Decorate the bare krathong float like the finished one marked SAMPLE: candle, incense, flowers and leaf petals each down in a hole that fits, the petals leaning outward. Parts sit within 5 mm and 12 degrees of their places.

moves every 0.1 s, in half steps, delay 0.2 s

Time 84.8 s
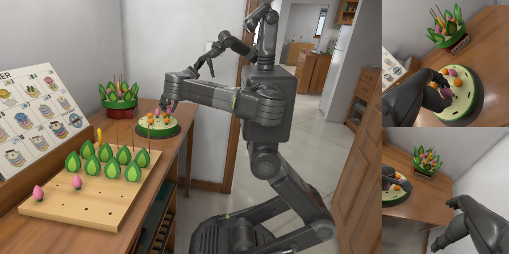C524 R522565592500600500413500549096t515488623i521606624m504606625r487607622l472604602e609546611 L476606547499600500599501486020t515470624i524436625m506435625r490458556l478458551e489553464

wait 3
L501500497
L502506496
L502510496
L501512497e502516506
L501510497e502520506
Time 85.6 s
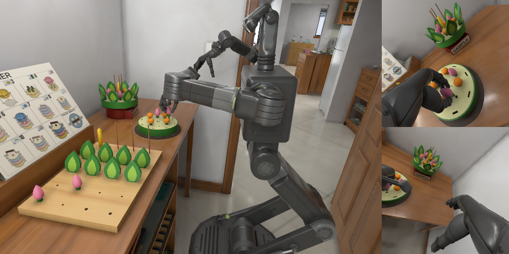C524 R522565592500600500413500549096t515488623i521606624m504606625r487607622l472604602e609546611 L477608546499600500599501486020t515470624i524436625m506435625r490458556l478458551e489554464

L501510497e501518502
L501510497e502514503
L501510497e502514503
L501510497e503514508
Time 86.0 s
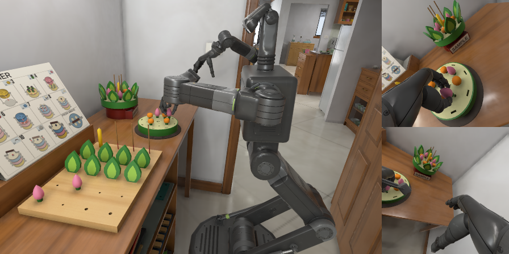C524 R521565592499600500413500549096t515488623i521606624m504606625r487607622l472604602e609546611 L477610546499600500599501486020t515470624i524436625m506435625r490458556l478458551e489557464

L501510497t500488497r499499500e502514506
L499510498498500501500e504512509
L500510500496500501500e507512510
L501510502496500501500e509512513
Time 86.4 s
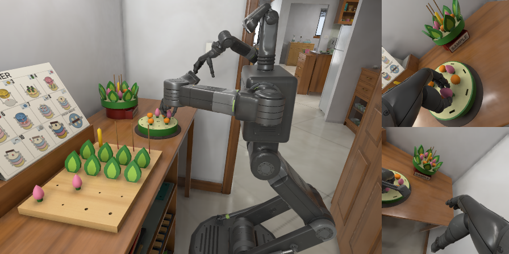C524 R521565592500600500413500549096t515488623i521606624m504606625r487607622l472604602e609547611 L477613546498600499599501486020t515471624i524436625m506436625r490457556l478458551e489560464

L501512502496500501500e508512512
L500510500497500502500e507510510
hold
hold
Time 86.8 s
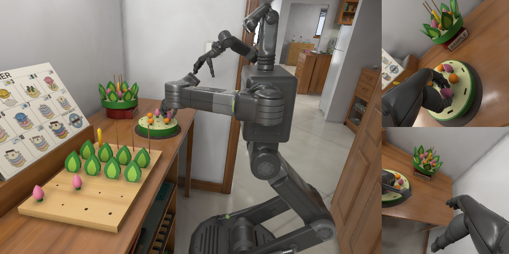C524 R522565592500600500413500549096t515488623i521606624m504606625r487607622l472604602e609547611 L477615547498600496599502486020t515471624i524436625m506436625r490457556l478458551e490562466

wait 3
L501500497
L501502497
hold
L499498498
hold
hold
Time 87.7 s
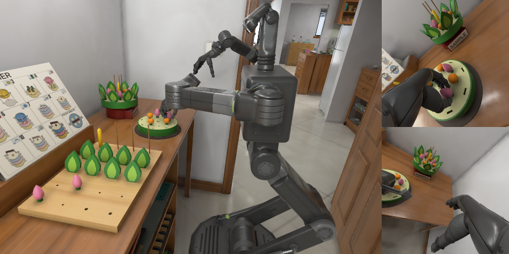C524 R522565592500600500413500549096t515488623i521606624m504606625r487607622l472604602e609546611 L477615547498600496599502486020t515471624i524436625m506436625r490457556l478458551e490562466

Li499505499m500508497
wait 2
L501498497t500489497i499504499m500507497
Lt500495499i500502500m500503499
Lt500501500i500499500m500499500
Li500499500m500499500
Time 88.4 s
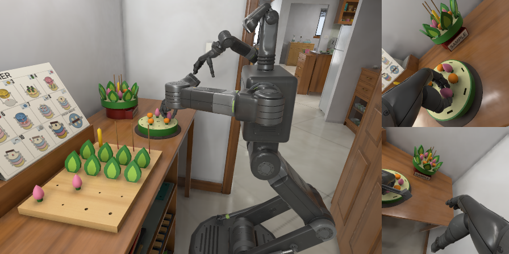C524 R522565592500600500413500549096t515488623i521606624m504606625r487607622l472604602e609546611 L477615547498600496599502486020t515471624i524436625m506435625r490457556l478458551e490562466

Lt500502500i500498500m500498500
Lt500502500i500498500m500498500
Lt500503500i500497500m500497500
L501492497m500497500r500501501l500501501
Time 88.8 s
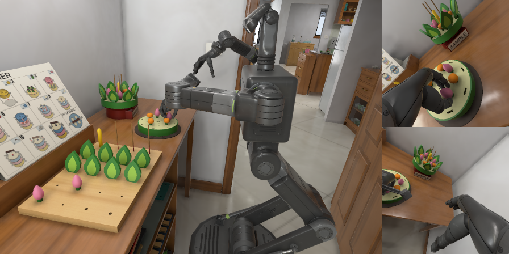C524 R522565592500600500413500549096t515488623i521606624m504606625r487607622l472604602e609546611 L477615547498600496599502486026t515474624i524434625m506433625r490457556l478458551e490562466

L501468497i500498500r500501504l500502504
L499436496502500499500t500502500i500498500m500498500l500501503
L492402484t500503500i500496500m500497500r500501507l501502503e492440484
L483382463500502500500l501501504e487406466
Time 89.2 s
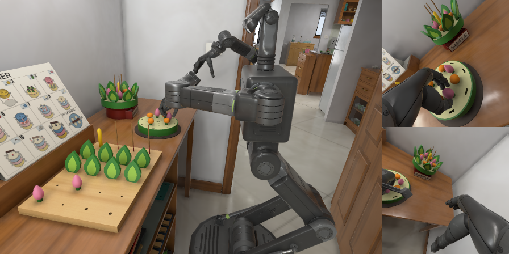C524 R521565592500600500413500549096t515488623i521606624m504606625r487607622l472604602e609546611 L477607546498600497599502486031t515476624i524431625m506430625r490459560l478460555e489560466

L468392430500504500500r500501505l501501504e478396431
L457422399502506499500r500500502l500499503e471424402
L447458377501506497500l500500502
L442482366501506497500
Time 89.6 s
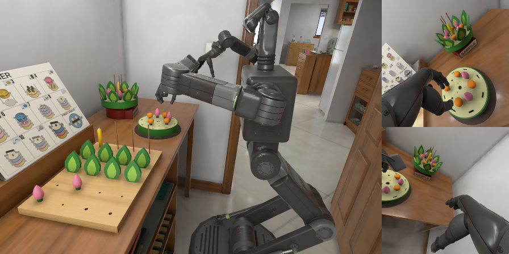C524 R522565592499600500413500549096t515488623i521606624m504606625r487607622l472604602e609546611 L471589535497600497599502484036t514478624i524428625m506427625r490460566l478461559e485542452

L441498364501508497500
L441502364500508500500
L442502366500508500500
L442500366500506500500
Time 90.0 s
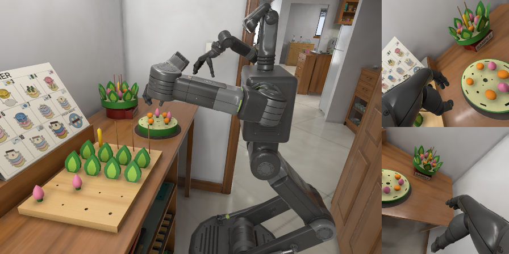C524 R521565592500600500413500549096t515488623i521606624m504606625r487607622l472604602e609546611 L458587505498600498598501478036t514478624i524428625m506427625r490460566l478461560e480544424

L441502364501506497500
L442502366501506497500
L441502364502508499500e545516384
L442502366500508500500e550512395
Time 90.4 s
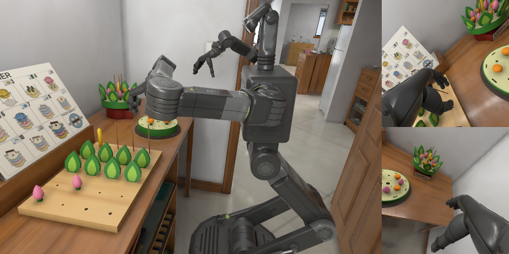C524 R521565592499600500413500549096t515488623i521606624m504606625r487607622l472604602e610546610 L448588481499600499597500474036t514478624i524428625m506427625r490460566l478461560e485548397

L441502364500506500500e554514404
L440502367502506499500e552518420
L439502365502506499500e552516430
L442502366500508500500e548510442
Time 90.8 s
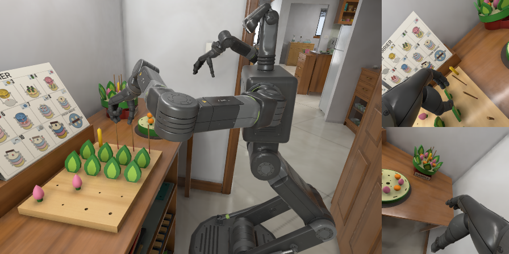C524 R522565592499600500413500549096t515488623i521606624m504606625r487607622l472604602e610546610 L434588451500600500595500469036t514478624i524428625m506427625r490460566l478461560e495551377

L442502366500508500500e544508451
L441504364500508500500
L442522368502506499500
L447542377500506500500
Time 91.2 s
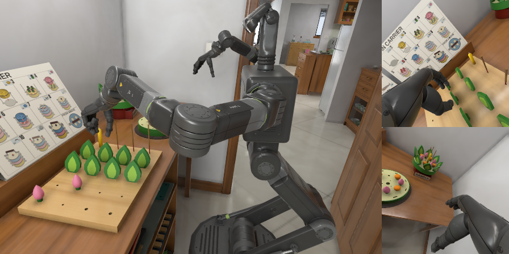C524 R522565592499600500413500549096t515488623i521606624m504606625r487607622l472604602e610546610 L424589428500600500593500464036t514478624i524428625m506427625r490460566l478461560e504554367

L458570403500504500500
L471590435
L485584467500502500500
L494558487e503514498
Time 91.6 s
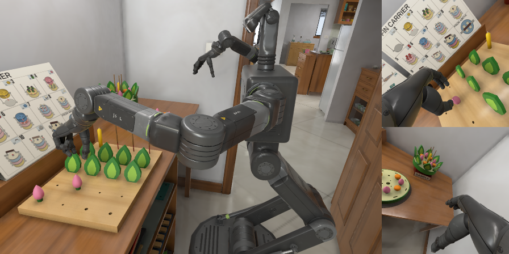C524 R521565591500600500413500549096t515488623i521606624m504606625r487607622l472604602e610546610 L415604407501600500592499462036t514478624i524428625m506427625r490460566l478461560e507559364

L499528498
hold
hold
hold
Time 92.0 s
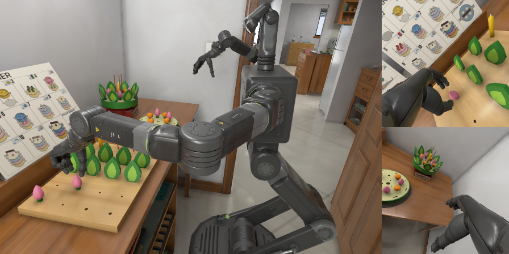C524 R521565592500600500413500549096t515488623i521606624m504606625r487607622l472604602e610546610 L414610406501600500592499461036t514478624i524428625m506427625r490460566l478461560e507561364

hold
hold
hold
L499498503
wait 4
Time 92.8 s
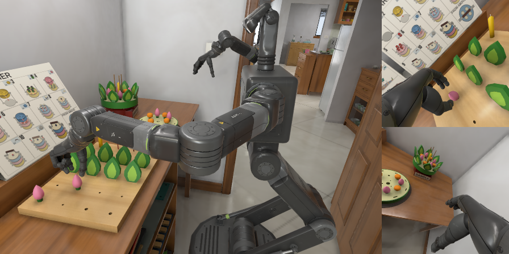C524 R521565592500600500413500549096t515488623i521606624m504606625r487607622l472604602e610546610 L414610407501600500592499461036t514478624i524428625m506427625r490460566l478461560e507561364

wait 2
L502520499
L501540497499500503500
L501550497
L499544498t501497500i500503500m500503500
L500528500t501495500i500505500m500505500
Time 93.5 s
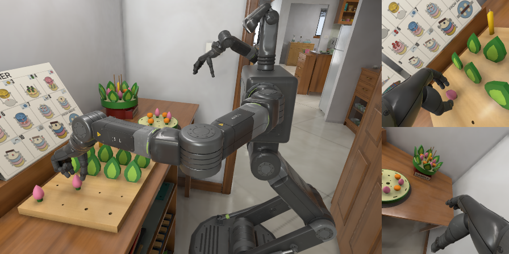C524 R521565592500600500413500549096t515488623i521606624m504606625r487607622l472604602e610546610 L414616406500600500592500461036t514478624i524428625m506427625r490460566l478461560e507564364

Li500505500m500505500
Lt500496500i500505500m500505500
Lt500497500i500505500m500505500
Lt500496500i500505500m500505500
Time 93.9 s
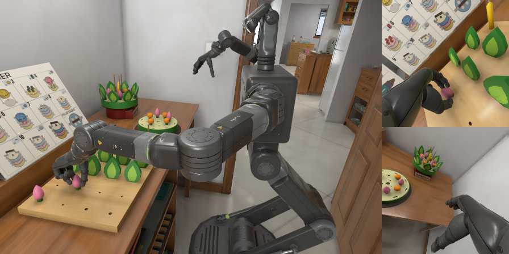C524 R521565592500600500413500549096t515488623i521606624m504606625r487607622l472604602e610546610 L414620406500600500592500461024t515473624i524434626m506434625r490460566l478461560e507565364

Lt500501500i500501500m500506500
Lt500497499i499502499m500502499
Lt501491498i499504499m500503498r500500498l501499498
Lt501485496i499506498m500504497r500500497
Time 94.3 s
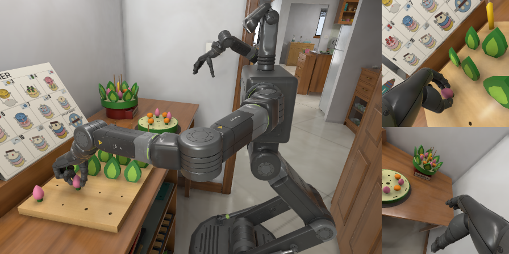C524 R521565592500600500413500549096t515488623i521606624m504606625r487607622l472604602e610546610 L414620406500600500592500461023t515474625i524436626m506437626r490460566l478461560e507565364

L500494500t501489497i500505498m500504498l501499497
L500468500i499506498m500505498r500500497
L499436503t500490498r500500497l501500498
L502398506l500500498
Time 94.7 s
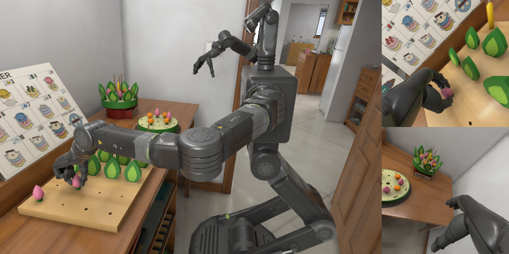C524 R521565591500600500413500549096t515488623i521606624m504606625r487607622l472604602e610546610 L414616406500600500592500461020t516472624i524436625m506437625r490459562l479460556e507565364

L504374514t500489498r500500497l500500498e492454503
L508360533t501488497i499506499l500500498e491448508
L513370556t501487496i499507498m500506498r500499497l500499498e479452519
L521396587t501486496l500499498e474462527
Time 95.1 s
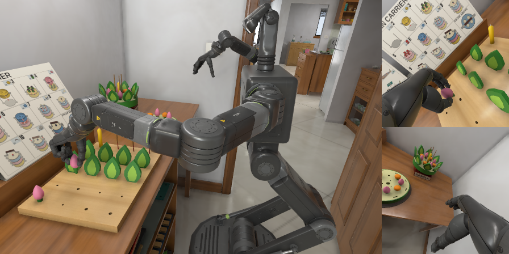C524 R521565591500600500413500549096t515488623i521606624m504606625r487607622l472604602e610546610 L415595409499600500592501461020t515472624i524436625m506437625r490460559l479460554e506557365

L529430613i499508498m500507498r500499498l500499498e471470532
L531458633r500499498e466474539
L534488638l500499499e458482549
L536498644e457486555
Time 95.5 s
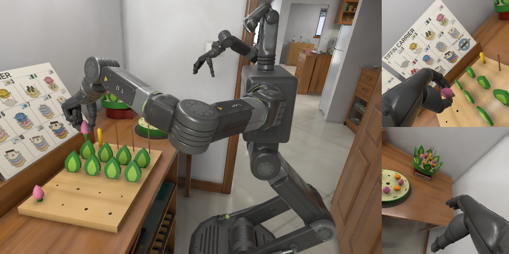C524 R521565592500600500413500549096t515488623i521606624m504606625r487607622l472604602e610546610 L420579430499600500592501461020t515471624i524436625m507437625r490458557l478459552e501550371

L535500643e454488564
L535500643e452488575
L535498640e453486584
L535500640e457482591
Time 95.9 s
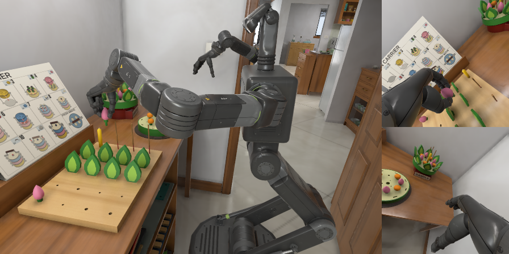C524 R521565592500600500413500549096t515488623i521606624m504606625r487607622l472604602e610546610 L428579463500600500592500461020t515471624i524436626m507437625r490458556l478458551e491547384

L535500640501500502500
L536498642
L535498640
L535498640e480484621
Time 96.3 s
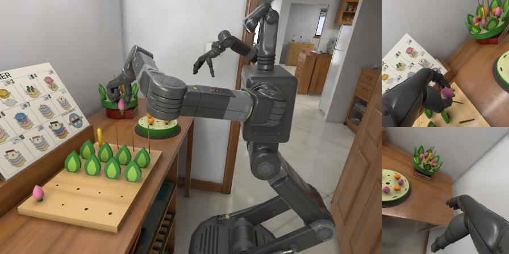C524 R521565592500600500413500549096t515488623i521606624m504606625r487607622l472604602e610546610 L436579491499600500592501461020t515471624i524436626m507437625r490458556l478458551e483544404

L534500638e489484625
L537502639e499490628
L536512637e508496631
L532540625
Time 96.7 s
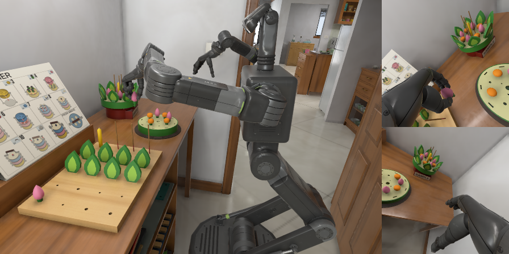C524 R521565592500600500413500549096t515488623i521606624m504606625r487607622l472604602e609547611 L442580516499600500592501461020t515471624i524436626m507437625r490458556l478458551e481542429

L527572607
L520602573
L512610543
L504592514
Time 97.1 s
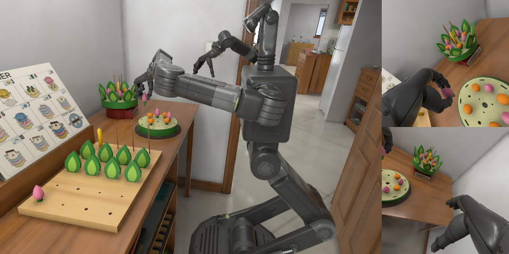C524 R522565592499600500413500549096t515488623i521606624m504606625r487607622l472604602e609546611 L448592539499600500592501461020t515471624i524436626m507437625r490458556l478458551e483547450

L501562502e501528509
L501530497
hold
hold
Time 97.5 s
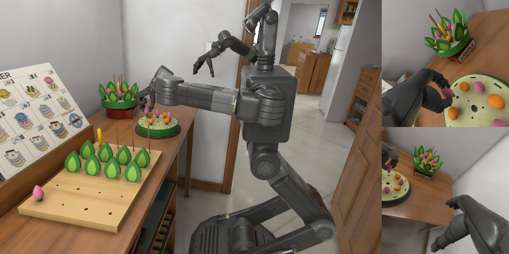C524 R521565592500600500413500549096t515488623i521606624m504606625r487607622l472604602e609546611 L448606541499600500592501461020t515471624i524436626m507437626r490458556l478458551e483554452

hold
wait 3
L501496497
hold
hold
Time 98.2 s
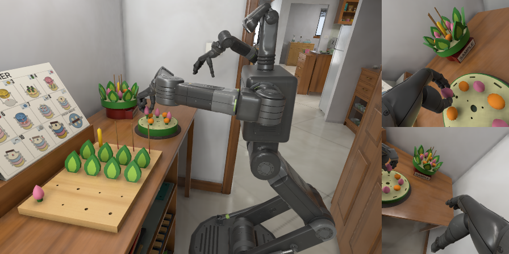C524 R521565592500600500413500549096t515488623i521606624m504606625r487607622l472604602e609546611 L448606541499600500592501461020t515471624i524436626m507437626r490458556l478458551e483554452

L501498497
hold
hold
L501498497
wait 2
L501500497
L501506497
L501510497
L502512496
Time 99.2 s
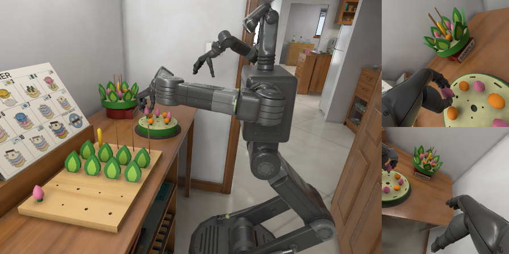C524 R521565592500600500413500549096t515488623i521606624m504606625r487607622l472604602e609546611 L448606541499600500592501461020t515471624i524436626m507437626r490458556l478458551e483555451

L502510496
L502510499t502486496i499507498m499507497r500499500
L502510499
L502512499
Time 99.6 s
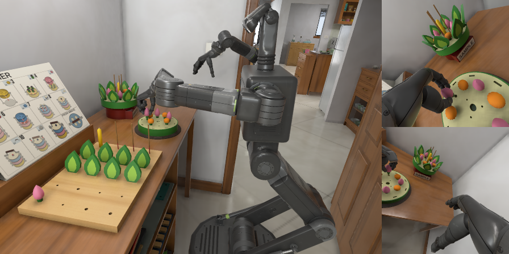C524 R521565592500600500413500549096t515488623i521606624m504606625r487607622l472604602e609546611 L448609540499600500592501461020t515471624i524436626m507437625r490458556l478458551e483556451

L501510497e501516504
L499510498e501518502
L499510498e502518506
L499510498e502514506
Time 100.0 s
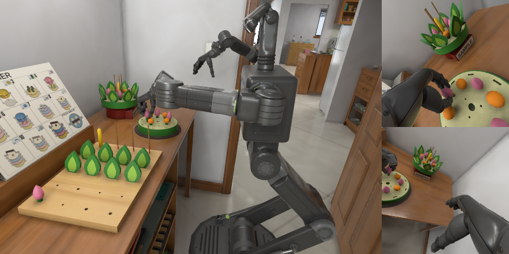C524 R521565592500600500413500549096t515488623i521606624m504606625r487607622l472604602e609546611 L448611540499600500592501461020t516471624i524436626m506437625r490457556l478458551e483559451

L501510497499500498500e502512503
L501512497e502514503
hold
hold
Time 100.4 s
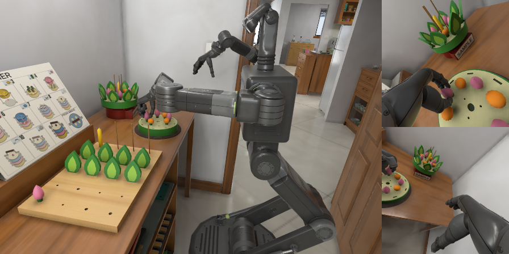C524 R521565592500600500413500549096t515488623i521606624m504606625r487607622l472604602e609546611 L448614540500600500592500461020t516471624i524436626m506437625r490457556l478458551e483562452

hold
Lt500489497i499506498m500505498
Lt500496499i500502499m500502499
L499496498t500501500i500499500m500499500
Lt500501500i500499500m500499500
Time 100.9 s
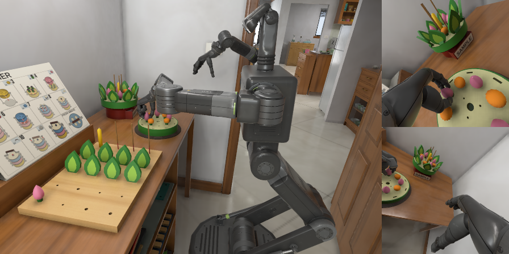C524 R521565592500600500413500549096t515488623i521606624m504606625r487607622l472604602e609546611 L448615540500600500592500461020t516472624i524436625m506437625r490457556l478458551e483562452

Lt500501500i500498500m500498500
Lt500502500i500498500m500498500
Lt500504500i500496500m500496500
L502494499t500503500i500496500m500496500r500501501l500501501
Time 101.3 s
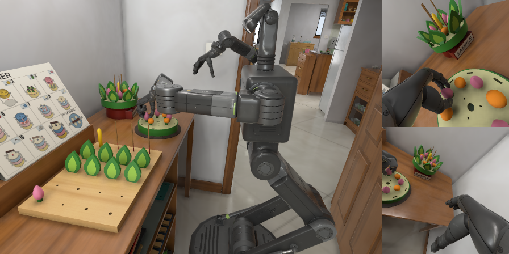C524 R521565592500600500413500549096t515488623i521606624m504606625r487607622l472604602e609546611 L448614540500600500592500461024t516473624i524434625m506435625r490457556l478458551e483562452

L502470499t500501500r500503503l500500503
L501440494t500501500i499498500m500497500r500502506l500501504
L496406483t499502500i499497500m500497500r500500505l501503504
L490388466r500500503l501502504e493440476
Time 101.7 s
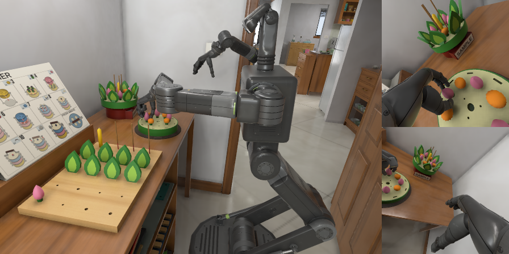C524 R521565592500600500413500549096t515488623i521606624m504606625r487607622l472604602e609546611 L448611541500600500592500461031t516476624i524430625m506431625r490459558l478459553e483559451

L477394436502496499500r500500502l501501504e489442447
L466416405t500501500r500500502l500500502
L456452380499494498500r500500502l500500502
L453478371499494498500r500500502
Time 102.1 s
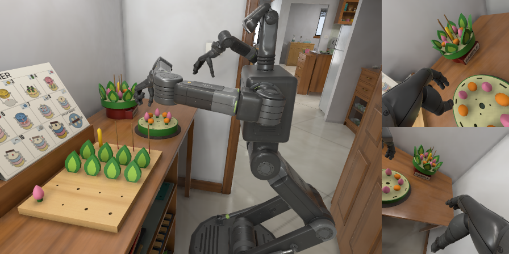C524 R522565592499600500413500549096t515488623i521606624m504606625r487607622l472604602e609546611 L444589529500600500593500463036t515478624i523427625m506428625r490460563l479461558e481549441

L453496368499492498500r500500502e496504392
L453500368500492500500e503504392
L454502370500494500500e509504401
L453502368500494500500e516508401
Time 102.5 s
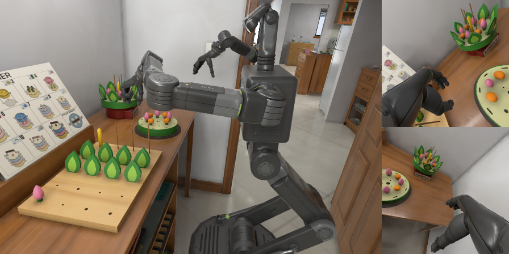C524 R521565592500600500413500549096t515488623i521606624m504606625r487607622l472604602e609547611 L434587503500600500594500467036t515478624i523427625m506428625r490460566l478461560e480549419

L453502368500494500500e520510407
L452502366500494500500e525510411
L452502366500494500500e528508419
L451502365500492500500
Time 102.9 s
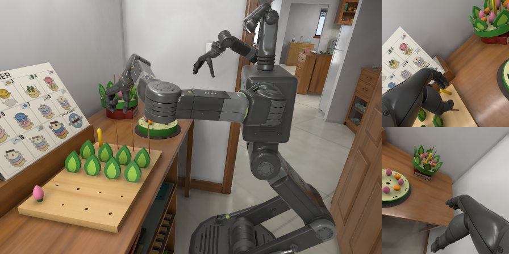C524 R521565592500600500413500549096t515488623i521606624m504606625r487607622l472604602e610546610 L426588481500600500596500471036t515478624i523427625m506428625r490460566l478461560e484551400

L452500366500492500500
L453502368500494500500
L453502368500494500500
L452502366498492501500e526502456
